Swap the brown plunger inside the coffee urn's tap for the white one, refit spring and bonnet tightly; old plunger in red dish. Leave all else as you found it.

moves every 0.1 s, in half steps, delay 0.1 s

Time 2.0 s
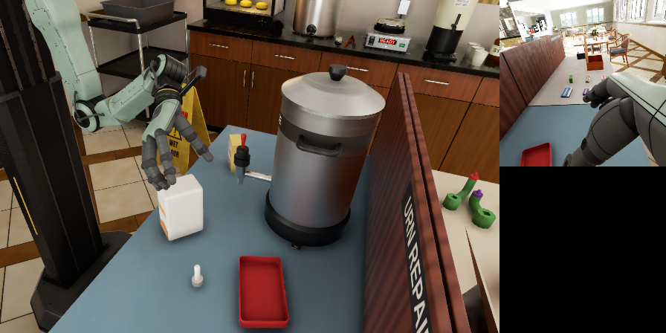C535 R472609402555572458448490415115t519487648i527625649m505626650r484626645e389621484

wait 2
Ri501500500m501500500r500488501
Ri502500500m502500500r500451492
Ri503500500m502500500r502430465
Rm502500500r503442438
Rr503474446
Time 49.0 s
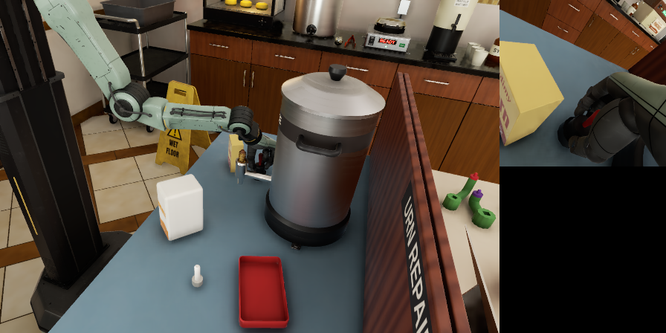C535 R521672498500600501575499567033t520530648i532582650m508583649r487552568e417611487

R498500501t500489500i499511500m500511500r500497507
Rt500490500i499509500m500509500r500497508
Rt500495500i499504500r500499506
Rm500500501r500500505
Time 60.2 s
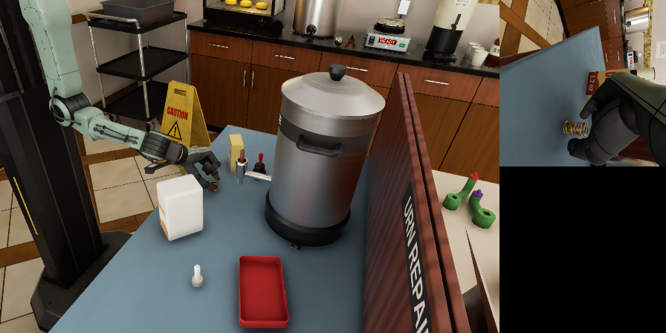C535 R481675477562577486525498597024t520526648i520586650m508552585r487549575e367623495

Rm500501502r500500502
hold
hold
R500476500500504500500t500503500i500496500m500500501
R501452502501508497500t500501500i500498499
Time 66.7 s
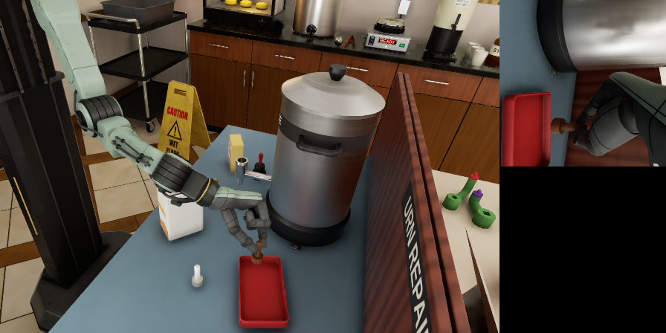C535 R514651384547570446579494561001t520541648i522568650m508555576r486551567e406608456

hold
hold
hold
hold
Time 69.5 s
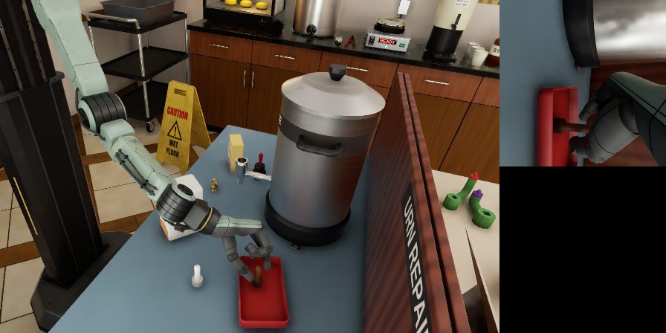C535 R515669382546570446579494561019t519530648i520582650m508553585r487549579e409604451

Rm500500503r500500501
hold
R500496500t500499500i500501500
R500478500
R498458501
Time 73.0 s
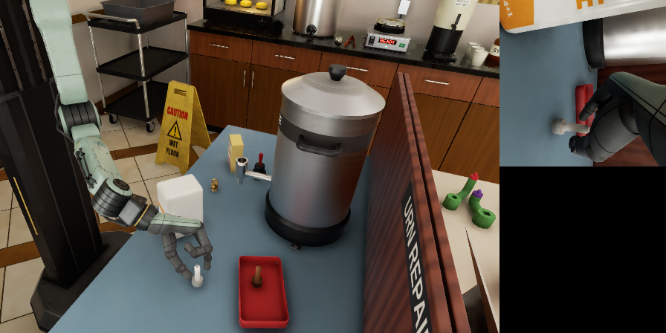C535 R478670382542571444583495556015t519532649i520580650m508553589r487549580e386618467

Rt500504500i500495500
Ri501495500
Rt500504500i501495500
Rt500504500i501495500
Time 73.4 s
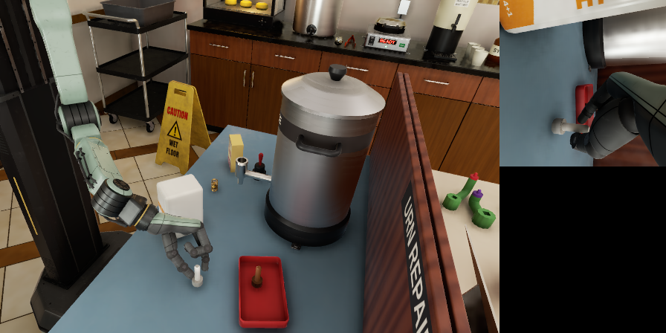C535 R478670382542571444583495556008t519537649i521574650m508553589r487549580e386618467

Rt500504500i500495500
Rt500504500i500495500
Rt500504500i501494500
Rt501504499i501495498r500500499
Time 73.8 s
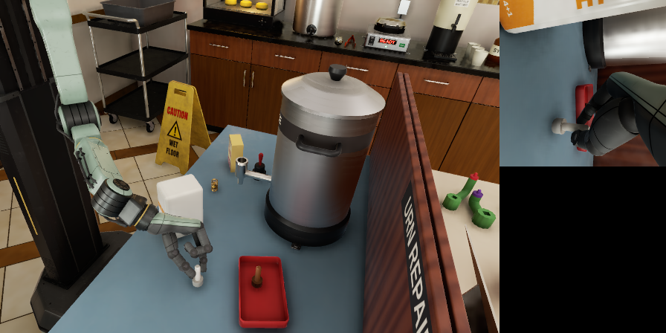C535 R478670382542571444583495556002t519540649i521570651m508553589r487549580e386618467

Rt501509497i502490496m500500497r500500496
Rt501514495i502487494m500500496
Rr500500496
Rt501514496i502487496m500500496r500500497
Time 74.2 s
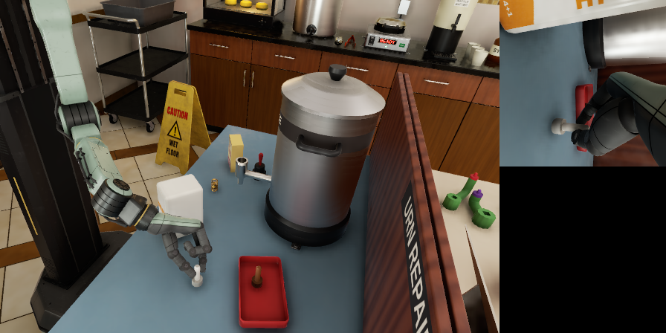C535 R478670382542571444583495556000t519541648i522568650m508553586r487549576e386618467

Rm500500496r500500497
Rt502513496m500500496r500501497
Ri502486495m500500496r500501497
R502496499
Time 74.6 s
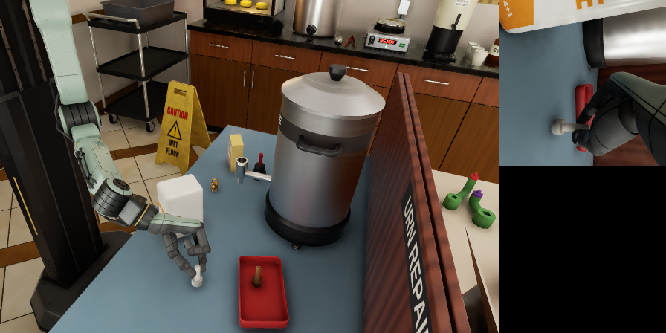C535 R478670382542571444583495556000t519542648i522568650m508553581r487549572e386618467

R501474502498498501500m500500497r500501497
R503448505498496501500m500500497r500501497
R508430525500494500500
R516424546502492499500m500501498r500501498
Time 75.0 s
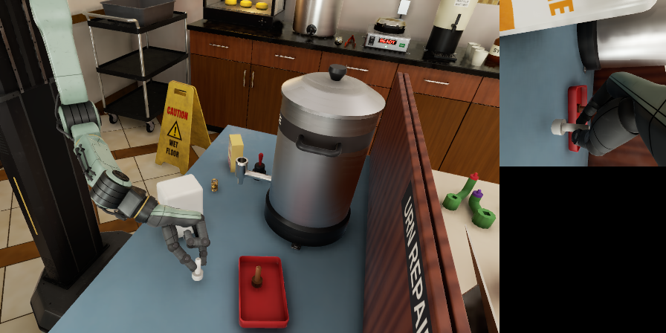C535 R479662383543571444582496557000t519541648i522568650m508553577r487551569e385618467

R524432564500492500500
R528440578500492500500
R528450587500490500500
R529454588500490500500
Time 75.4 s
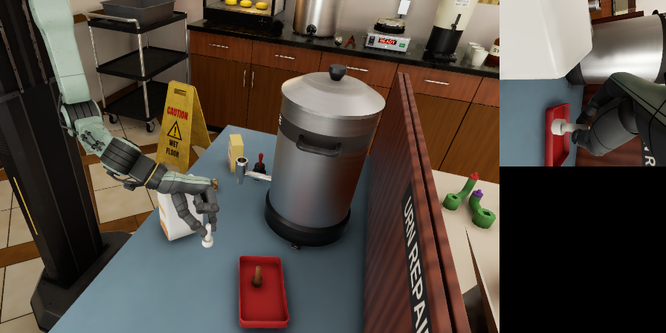C535 R484648398546571447578495562001t519541648i522568650m508554576r486551567e384620473

R525462590502488499500
R525466593502488499500
R524470596502488499500
R524470596500488500500
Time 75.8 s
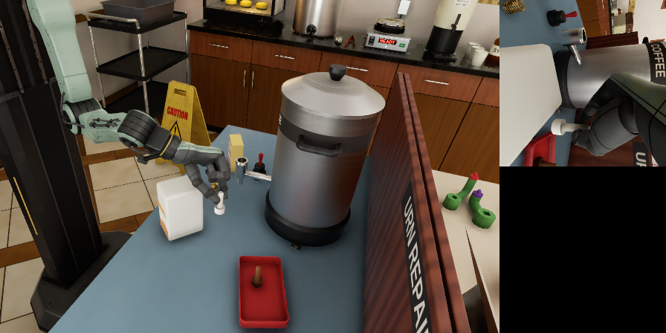C535 R490639419551571451573495568001t519541648i522568650m508554576r486551567e383621480

R522470597500486500500
R521470595502486499500
R523470594502488499500
R525468593502488499500
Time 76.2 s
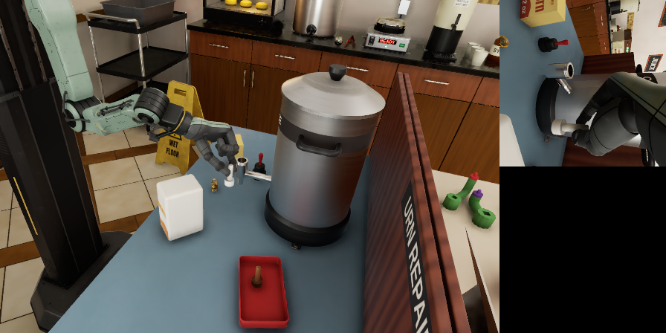C535 R495633441555571456566496575001t519541648i522568650m508554576r486551567e381622485

R522472588502488499500
R520480580500488500500
R517494565
R515504551
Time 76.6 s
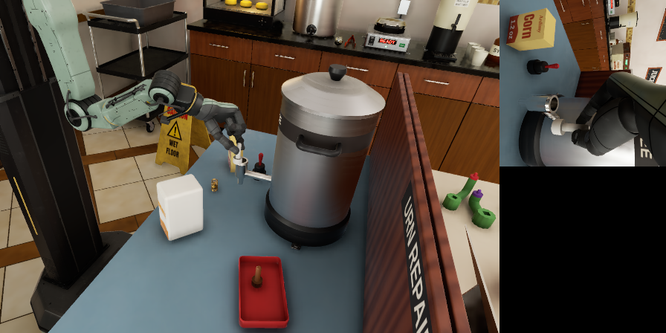C535 R500627459558571460560496580001t519541648i522568650m508554576r486551567e382622488

R511510539
R508510529
R504508516
Rt503514496i502487495
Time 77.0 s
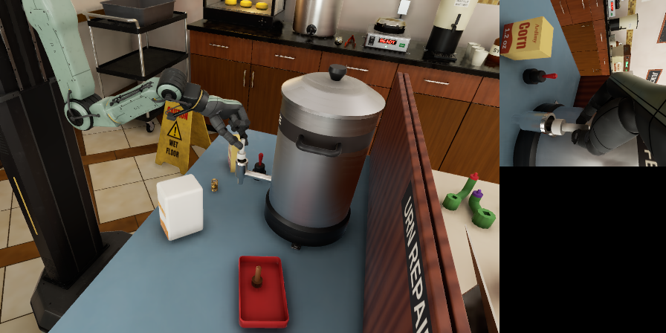C535 R503629467558571460560496580001t519541648i522568650m508554576r486551567e381622490

R500500500
hold
R500500500502500499500
R500504500503500496500
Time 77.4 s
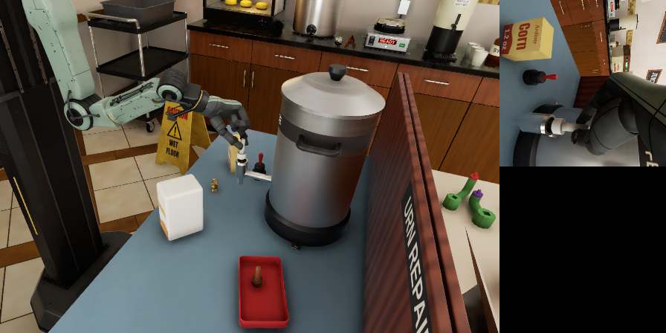C535 R503629468558571461560495580001t520541648i522568650m508554576r486551567e381622490

R502510499503500496500
R502512499503500496500
R501510497503500496500
R499510498
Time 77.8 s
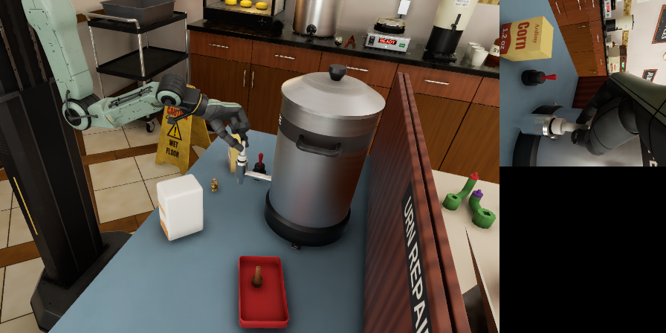C535 R503632468560570462560492580001t520541648i522568650m508554576r486551567e379623490

R500510500502500499500
R499512503
R498514501
R500498500
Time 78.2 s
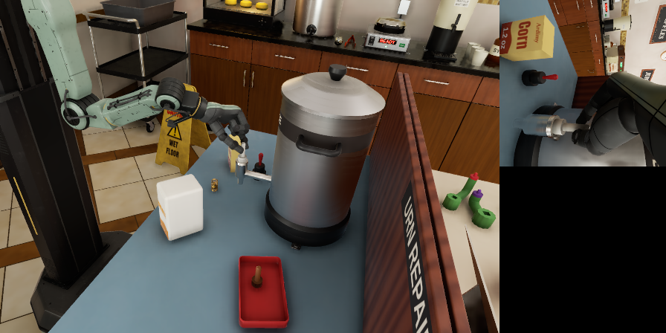C535 R503633468561570463560490580000t519542648i522568650m508554576r486551567e378623491

hold
hold
hold
hold
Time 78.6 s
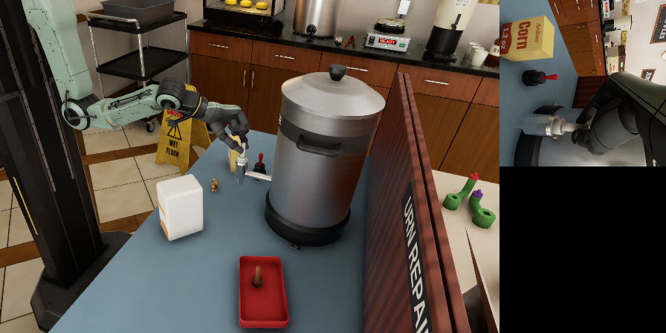C535 R503633467561570463560491580001t519542648i522568650m508554576r486551567e378623490

hold
R500488500
R500480500
R500484500
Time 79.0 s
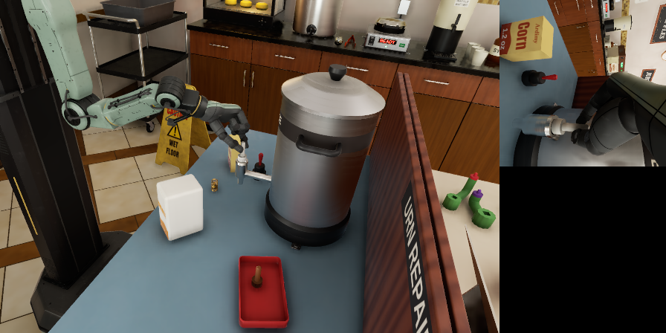C535 R503631467561570463560491580001t520542648i522568650m508554576r486551567e378623490

hold
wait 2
R500502500
R500506500497500499500
R498510501496500500500
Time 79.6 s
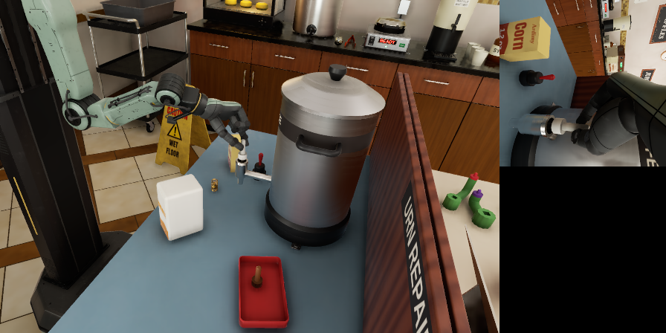C535 R503630467561570463560491580001t520542648i522568650m508554576r486551567e379623490

R498512501
R500512500497500499500
R500512500
R500512500
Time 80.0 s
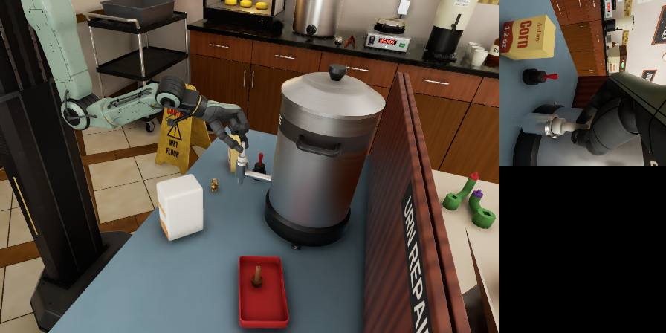C535 R503632467561569461560493580001t520542648i522568650m508554576r486551567e378623491

R500500500
hold
hold
hold
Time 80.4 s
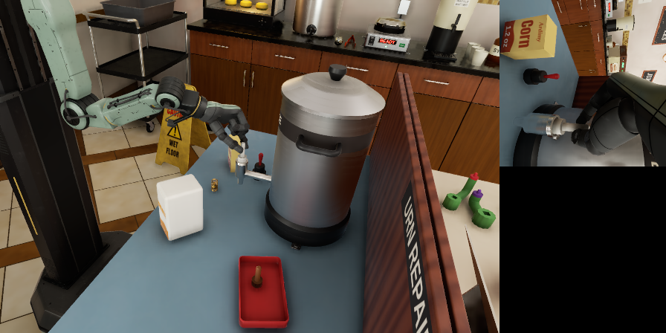C535 R503633468561569461560493580001t519542648i522568650m508554576r486551567e378623491

hold
hold
R500490500
R497480499
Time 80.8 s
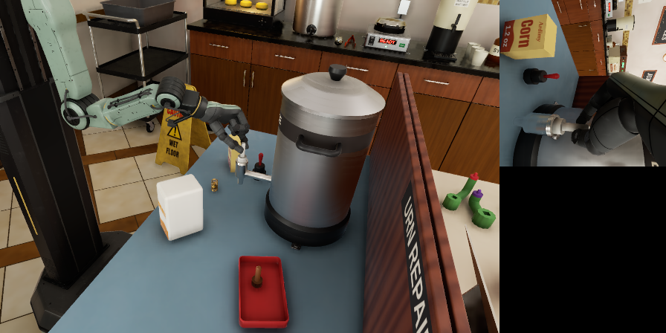C535 R503633467561569461560493580000t519542648i522568650m508554576r486551567e378623491

hold
R500494500
hold
hold
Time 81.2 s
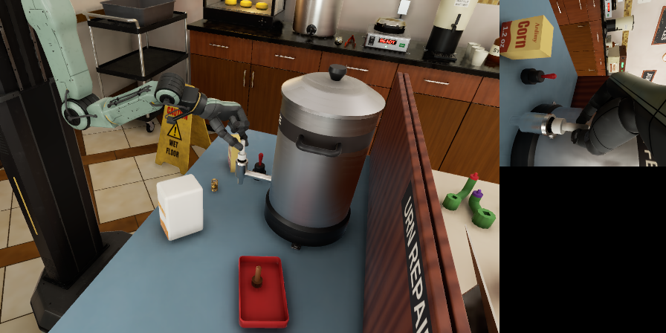C535 R503630467561569461560493580001t520542648i522568650m508554576r486551567e379623490

R500502500
R500506500
R500508500
R500510500501500502500
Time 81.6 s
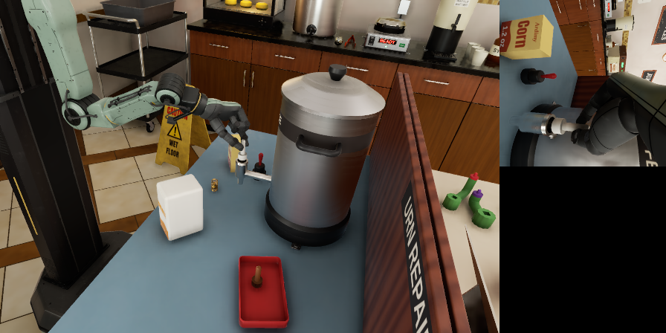C535 R503631467561569461560493580001t520542648i522568650m508554576r486551567e378623490

R500512500
R500512500
R500512500
R498514501
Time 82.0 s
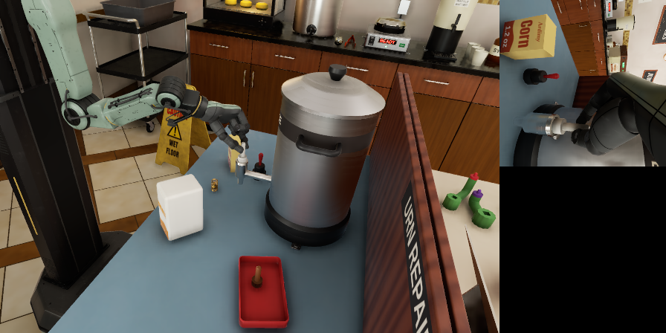C535 R503633467561569461560493580000t519542648i522568650m508554576r486551567e378623491

R500500500500500500500
hold
hold
hold
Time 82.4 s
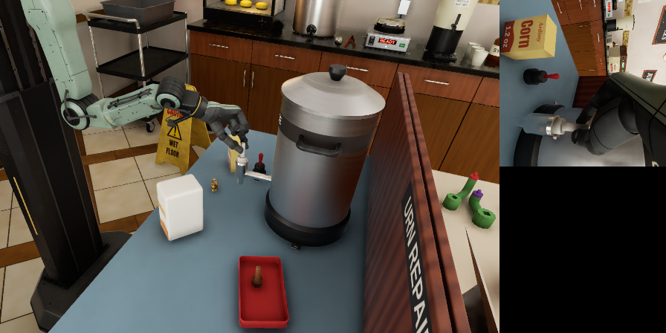C535 R503633467561569461560493580000t519542648i522568650m508554576r486551567e378623491

hold
hold
R499490498
R497480499
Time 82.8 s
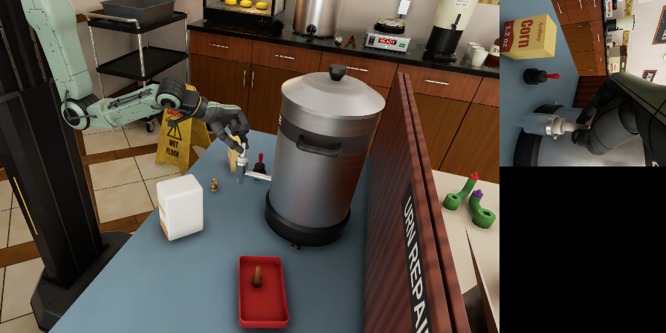C535 R503633467561569461560493580000t519542648i522568650m508554576r486551567e378623491

R500482500
hold
hold
hold
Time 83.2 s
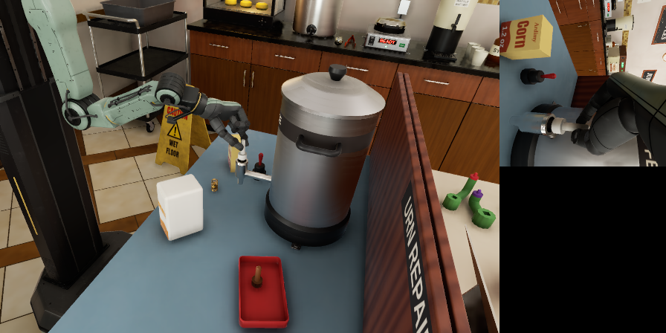C535 R503630467561569461560493580001t520542648i522568650m508554576r486551567e379623490

R500502500
R500506500
R501510502499500503500
R501512502
R501512502
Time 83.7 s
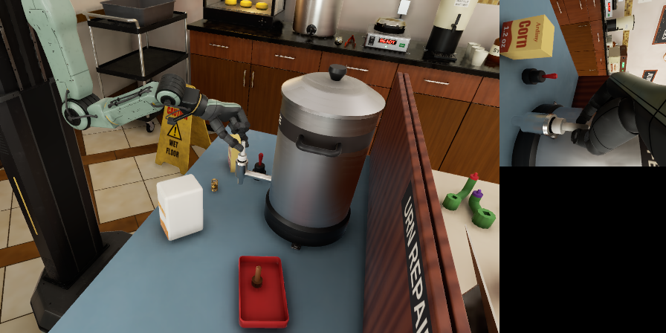C535 R503631467560570461560493580001t520542648i522568650m508554576r486551567e379623490

R500512500
R498512501
R498516501
R500520500
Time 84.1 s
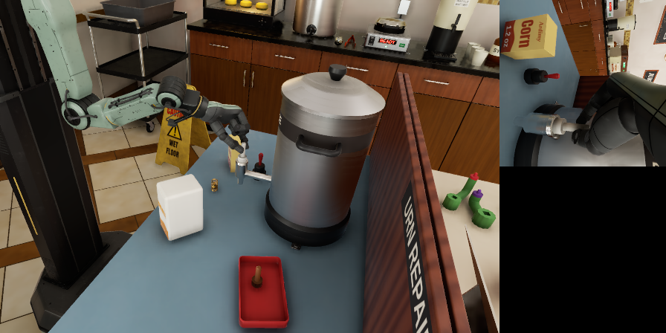C535 R503633468560569461560494580000t519542648i522568650m508554576r486551567e378623491

R502500499500500500500
Rt506513496
hold
hold
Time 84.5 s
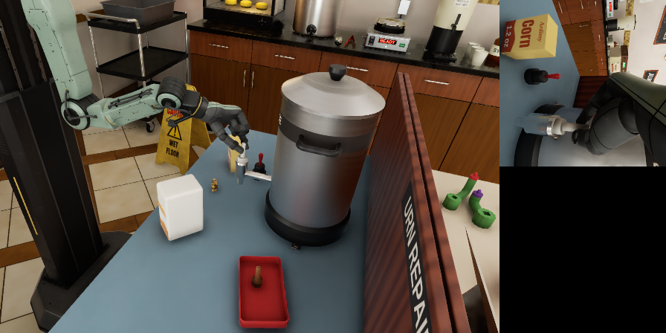C535 R503633468560569461560494580000t519542648i522568650m508554576r486551567e378623491

hold
hold
R500500500501500502500
R500504500
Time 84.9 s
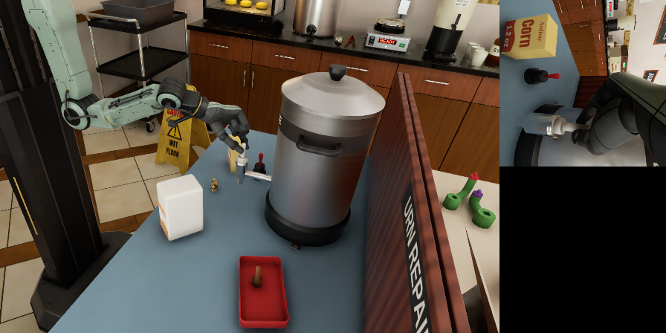C535 R503633468560569461560494580000t519542648i522568650m508554576r486551567e378623491

R500510500
R497514499
R499518498
R502500499500500500500
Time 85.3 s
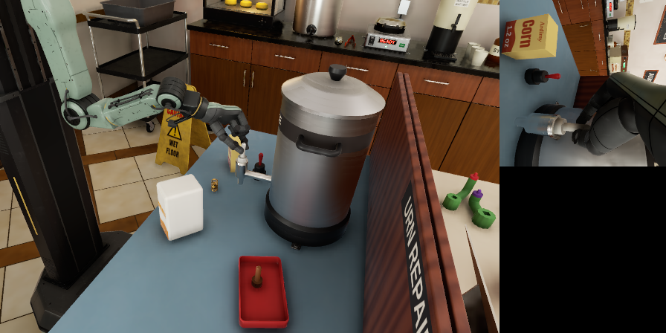C535 R503634468560569461560493580000t519542648i522569650m508554576r486551567e378623491

hold
hold
R500502500
hold
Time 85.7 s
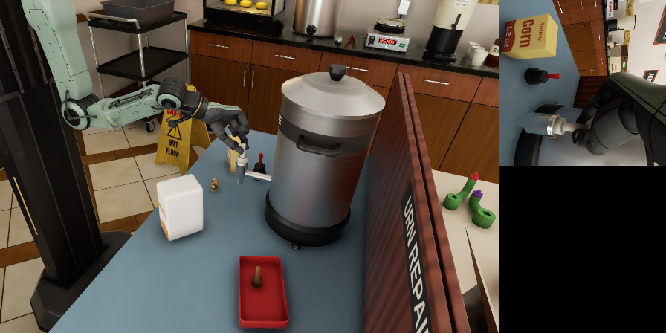C535 R503633467560569461560493580000t519542648i522568650m508554576r486551567e378623491

hold
hold
R500504500501494502500
R497504499501486502500
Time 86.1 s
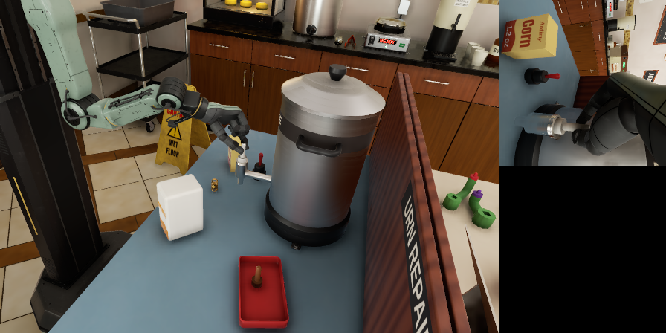C535 R503634468561569461559493580000t519542648i522568650m508554576r486551567e378623491

R499506498500480500500
R499506498500478500500
R499506498500480500500
R499506498501484502500
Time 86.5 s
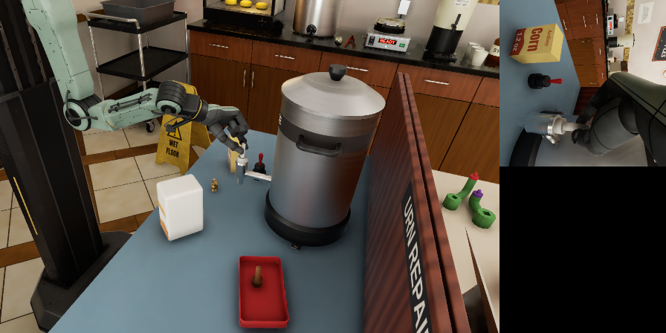C535 R503634467566569470547494588000t520542648i522569650m508554576r486551567e381622489

R500506500501494502500
R501506502501506502500
R502508504499516503500
R503508505498520501500
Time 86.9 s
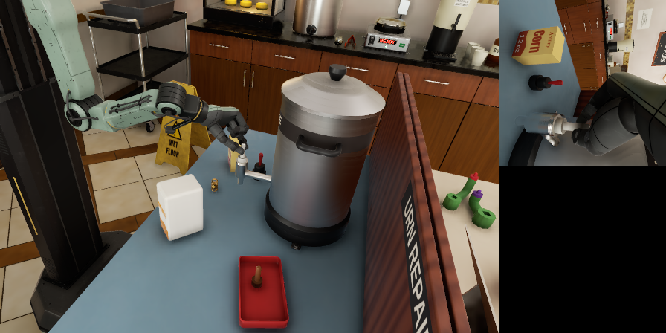C535 R503634467565570470547494588000t520543648i521569650m508554576r486551567e382622488

R503506505500520500500
R502506504501518502500
R501506502500512500500
hold
